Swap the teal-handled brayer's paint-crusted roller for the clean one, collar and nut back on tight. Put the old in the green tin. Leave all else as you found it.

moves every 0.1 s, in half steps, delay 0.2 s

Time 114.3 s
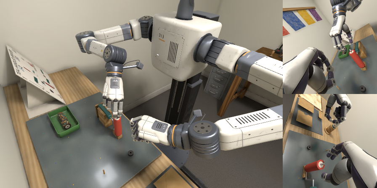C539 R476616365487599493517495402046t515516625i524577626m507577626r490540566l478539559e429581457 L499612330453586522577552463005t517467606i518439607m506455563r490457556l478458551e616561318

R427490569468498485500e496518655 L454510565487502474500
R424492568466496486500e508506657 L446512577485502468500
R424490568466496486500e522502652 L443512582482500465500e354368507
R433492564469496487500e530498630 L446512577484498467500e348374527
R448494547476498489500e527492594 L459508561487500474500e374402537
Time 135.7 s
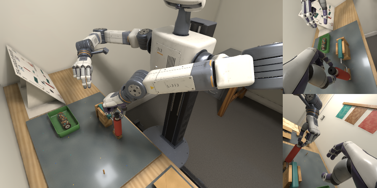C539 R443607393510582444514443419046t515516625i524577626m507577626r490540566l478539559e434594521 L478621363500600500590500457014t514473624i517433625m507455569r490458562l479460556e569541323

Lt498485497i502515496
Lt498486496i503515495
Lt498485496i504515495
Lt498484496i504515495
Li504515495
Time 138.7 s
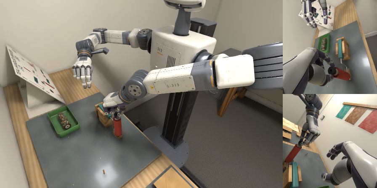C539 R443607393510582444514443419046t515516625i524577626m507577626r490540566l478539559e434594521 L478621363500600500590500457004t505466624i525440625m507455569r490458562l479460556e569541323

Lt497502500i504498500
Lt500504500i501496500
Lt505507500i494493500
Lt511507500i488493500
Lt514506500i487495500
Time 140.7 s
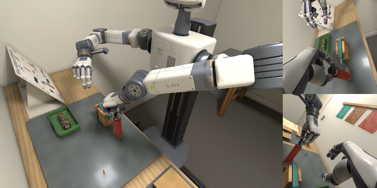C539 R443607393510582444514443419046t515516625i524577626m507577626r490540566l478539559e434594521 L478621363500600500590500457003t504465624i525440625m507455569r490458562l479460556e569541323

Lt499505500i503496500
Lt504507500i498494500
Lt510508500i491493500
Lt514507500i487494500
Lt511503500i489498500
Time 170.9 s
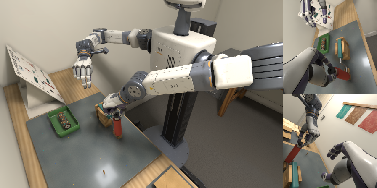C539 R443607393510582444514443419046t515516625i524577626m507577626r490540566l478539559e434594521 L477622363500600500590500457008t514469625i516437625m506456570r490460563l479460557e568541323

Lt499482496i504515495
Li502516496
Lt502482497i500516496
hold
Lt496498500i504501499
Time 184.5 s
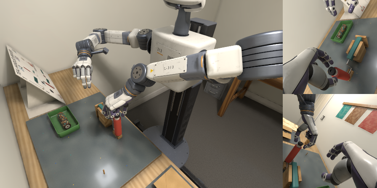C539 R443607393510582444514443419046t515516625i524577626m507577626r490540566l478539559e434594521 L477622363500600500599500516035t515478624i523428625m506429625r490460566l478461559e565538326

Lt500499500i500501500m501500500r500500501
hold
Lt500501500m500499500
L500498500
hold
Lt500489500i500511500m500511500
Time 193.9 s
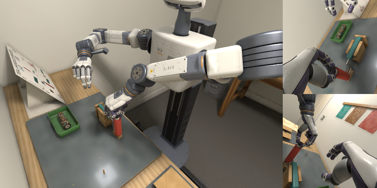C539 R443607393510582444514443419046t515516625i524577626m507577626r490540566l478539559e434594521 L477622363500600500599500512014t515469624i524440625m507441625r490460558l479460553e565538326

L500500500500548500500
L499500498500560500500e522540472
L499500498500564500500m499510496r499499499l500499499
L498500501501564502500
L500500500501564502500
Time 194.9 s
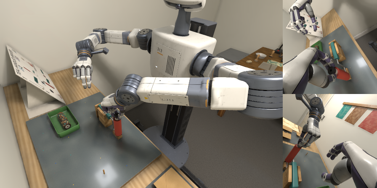C539 R443607393509582444514443419046t515516625i524577626m507577626r490540566l478539559e434594521 L477622363500600500571500429014t516470624i524440625m506442625r490458556l478458551e567554317

hold
Lt498476491i497515494m500508496r500499499
hold
hold
Lt499487496i498508497m500504498
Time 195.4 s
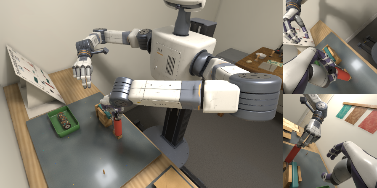C539 R443607393509582444514443419046t515516625i524577626m507577626r490540566l478539559e434594521 L477622363500600500553500415013t519469624i524440625m506443624r490458556l478458551e563557317

Lt500499500i500500501m499500500r500501500
Lt500502500i500498500m500498500
Lt500504500i500496500m500496500
Lt498509500i500490499m500487500r500501502l500501501
Lt497509500i499490499m500486500r500501503l500502505
Lt497504500i499494499m500491500r500501507l500501504
Li500498500l501502504
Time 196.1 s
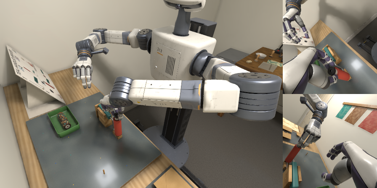C539 R443607393510582444514443419046t515516625i524577626m507577626r490540566l478539559e434594521 L477622363500600500553500415028t518476624i524432626m506434625r490459557l478459551e563557317

Ll501501504
Lt499499500r500500502l501501504
Li500501500r500500502l500500503
Lm500500501r500500502
Lr500500502l500500501
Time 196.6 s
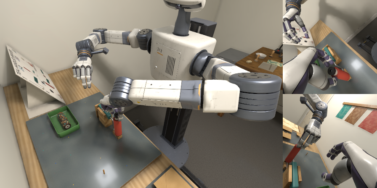C539 R443607393510582444514443419046t515516625i524577626m507577626r490540566l478539559e434594521 L477622363500600500553500415035t515478624i524428625m506428625r490460564l479461558e563557317

Lm500499500
L499500498500492500500t500493499i499503500m500503499
L499500498500484500500t500499500i499500500m500501500
L500498500500476500500t500491498i499504499m500505499r500500499l500500499
L501498502500470500500t500502500i500499500m500500501r500500501l501500500
L500500500500466500500
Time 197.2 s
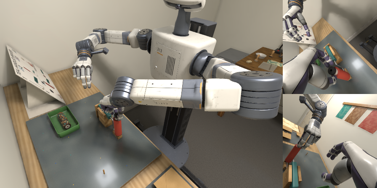C539 R443607393510582444514443419046t515516625i524577626m507577626r490540566l478539559e434594521 L477622363500600500559500419030t515475624i523430625m506429625r490460566l478461559e564556317

L500500500500464500500r500500501l500500501
L500500500500464500500m500499500
L500498500500464500500
L500500500498464501500
L500500500498464501500t500501501e499446531
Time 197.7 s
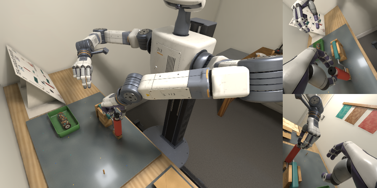C539 R443607393510582444514443419046t515516625i524577626m507577626r490540566l478539559e434594521 L477622363500600500581500441032t515476624i523430625m506430626r490460566l478461560e567547320

L501500502500464500500e498458527
L500500500500464500500e499474518
L500500500500464500500e500486510
L500498500500464500500e500496503
L500498500500464500500e497500500
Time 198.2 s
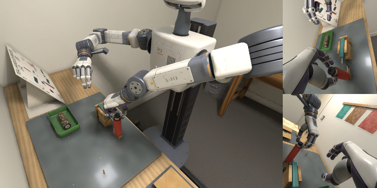C539 R443607393510582444514443419046t515516625i524577626m507577626r490540566l478539559e434594521 L477622363500600499595500470033t515477625i523430625m506429625r490460566l478461560e567536327

L500500500500464500500e496504498
L498500501500464500500e492508496
L498500501500468500500e491510495
L499500498500474500500
L499500498500482500500e495506497
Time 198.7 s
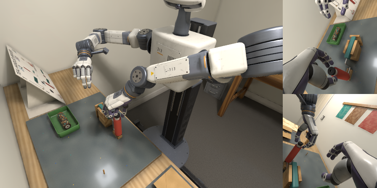C539 R443607393510582444514443419046t515516625i524577626m507577626r490540566l478539559e434594521 L477622363500600500600500502033t515477625i523430625m506429625r490460566l478461560e566536327

hold
hold
hold
Lt500493500i500505500m500506500
Lt500496499i500502500m500501499
Lt501488497i500505499m500505498r500500498l501500498
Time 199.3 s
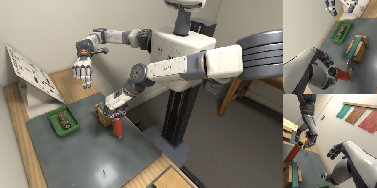C539 R443607393510582444514443419046t515516625i524577626m507577626r490540566l478539559e434594521 L477622363500600500599500512033t515477625i523430625m506429625r490460566l478461560e565537326

Lt500499500i500504500m500505500r500500499l501500500
Lt500502500m500503500
Li500503501m500503501r500500501l500500501
Lt500502500i500504500m500504500
Li500504500
Lt500494499i500503499m500502499
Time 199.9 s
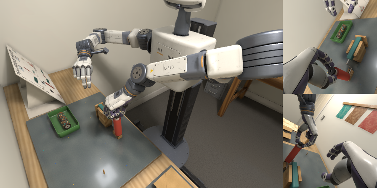C539 R443607393510582444514443419046t515516625i524577626m507577626r490540566l478539559e434594521 L477622363500600500599500512022t515473624i523436625m506436625r490460566l479461560e565537326

Lt501484496i499507497m500505497r500500497l500500498
Lt502475492i498511496m500509496l501500497
Lt503476492i498512496m500510496r500500497
Li498512496r500500497l501499497
Lt503481494i499511496m499509496r500500497
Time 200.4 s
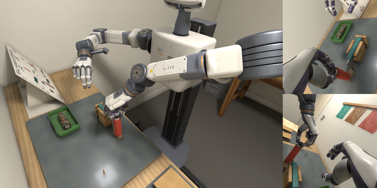C539 R443607393510582444514443419046t515516625i524577626m507577626r490540566l478539559e434594521 L477622363500600500599500512016t514470624i523440625m506440624r490460564l479461558e565537326

Lt503485496i499509497m499506497l500500498
Lr500500497l500500498
Ll500500498
Lt503484495r500499497l500499498
hold
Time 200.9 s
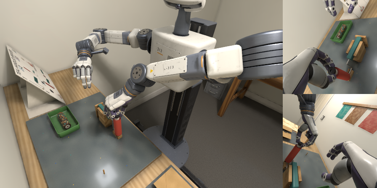C539 R443607393510582444514443419046t515516625i524577626m507577626r490540566l478539559e434594521 L477622363500600500599500512015t514471624i524440625m506441624r490460560l479460554e565537326

hold
L501500502500524500500r499499498l500499498e515528477
L501500502500550500500
L500500497501562502500t503482495e524540473
L499500498500564500500t501484495m500504499r500498499
L498500501500564500500t499483495i498511497
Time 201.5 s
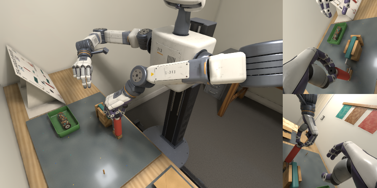C539 R443607393510582444514443419046t515516625i524577626m507577626r490540566l478539559e434594521 L477622363500600500600500495015t516471624i524440625m506441624r490459556l478459551e567541323

L500500500500564500500i498512496m500505498
L500500500500564500500t497482494e492548481
L500500500500564500500t496480493i497513495m500506497e479526493
L500500503500564500500t495479492i497514494m500506497e473518498
L501500502500560500500t494479492
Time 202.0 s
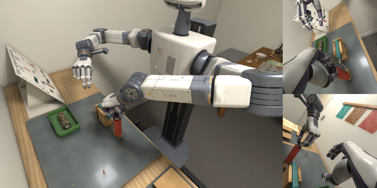C539 R443607393509582444514443419046t515516625i524577626m507577626r490540566l478539559e434594521 L477622363500600500582500442013t520469624i524439626m506442624r490457556l478459551e569554317

L500500500501538502500i498515494
L500500500501516502500
L501500502499490498500t491480492m501504498
hold
Lt490480492
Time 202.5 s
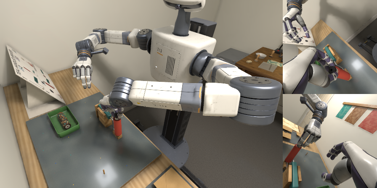C539 R443607393510582444514443419046t515516625i524577626m507577626r490540566l478539559e434594521 L477622363499600500554501416012t522468623i524439625m505444623r490457556l478459551e564559316

hold
Lt489479492m500504499
Lt494489497i498508498m500502500
Lt501500500i500501500m500501500
Lt501502500i500498500m500498500
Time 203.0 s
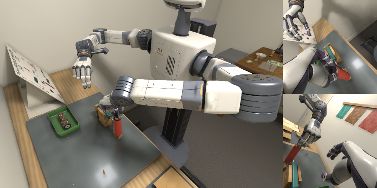C539 R443607393510582444514443419046t515516625i524577626m507577626r490540566l478539559e434594521 L477622363500600500559499419012t520468624i525439625m506443623r490457556l478459551e564557316

Lt500504500i500496500m500496500
Lt497510500i500489500m500486501r500501502l500501501
Lt495516500i499484499m501478501r500504503l501503503
Lt495511501i499488500m501481501r500501505l501502505
Li499495500m501491501r500501504
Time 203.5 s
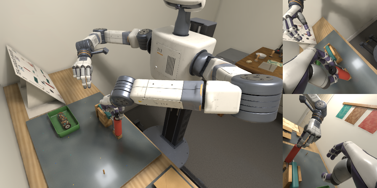C539 R443607393510582444514443419046t515516625i524577626m507577626r490540566l478539559e434594521 L477622363500600499558499419028t521476624i525431626m506435624r490458557l478459551e564557316

Lt497500500r500498505l500500503
Lr500501505l500499503
L500488500m500501500l500500503
L500470500r500501503
L502454496501498502500
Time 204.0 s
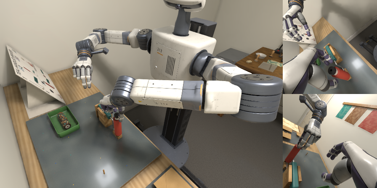C539 R443607393510582444514443419046t515516625i524577626m507577626r490540566l478539559e434594521 L477622363501600499558499419046t515484624i524423626m507422625r490459564l478461557e564557316

L508452491503496503500l500500501
L519456482506492508500
L529468472511484514500e571496492
L536474461515478519500e591504491
L540478457516476520500e600510494
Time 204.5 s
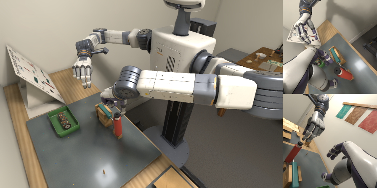C539 R443607394510582444514443419046t515516625i524577626m507577626r490540566l478539559e434594521 L479611361496600502562504421046t515484624i524423626m507422625r490460566l478461559e570555316

L540480457516476520500e600520497
L540480457516476520500e600532500
L540480457516476520500e597544502
L542478456518476522500
L542478456518476522500
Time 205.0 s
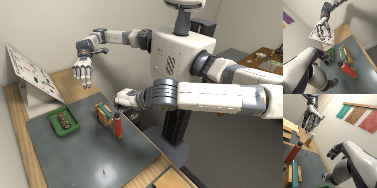C539 R443607393510582444514443419046t515516625i524577626m507577626r490540566l478539559e434594521 L489605350476596513574527439046t515484624i524423626m507422625r490460566l478461559e595559316

L543480458516476520500
L540482460515478519500
L537484463515478519500
L531486468514482514500
L522488477512486511500
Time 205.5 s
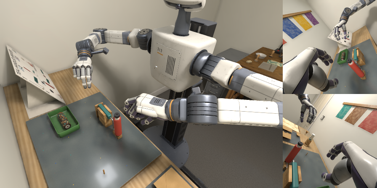C539 R443607393510582444514443419046t515516625i524577626m507577626r490540566l478539559e434594521 L499600340454587519578550461046t515484624i524423626m507422625r490460566l478461559e618573320

L514492486506492508500
hold
hold
hold
hold
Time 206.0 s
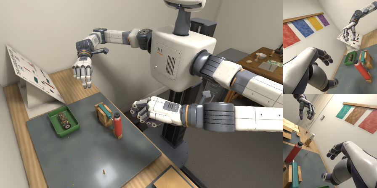C539 R443607393510582444514443419046t515516625i524577626m507577626r490540566l478539559e434594521 L504597336446582520576558471046t515484624i524423626m507422625r490460566l478461559e628580325

hold
hold
hold
hold
hold
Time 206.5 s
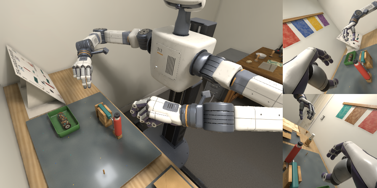C539 R443607393510582444514443419046t515516625i524577626m507577626r490540566l478539559e434594521 L503597336446582520576558471046t515484624i524423626m507422625r490460566l478461559e628580324

hold
hold
hold
hold
hold
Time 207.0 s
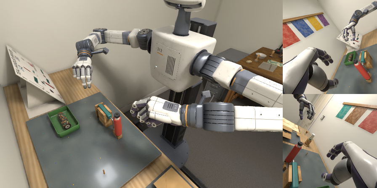C539 R443607393510582444514443419046t515516625i524577626m507577626r490540566l478539559e434594521 L503597336446582520576558471046t515484624i524423626m507422625r490460566l478461559e628580324

done
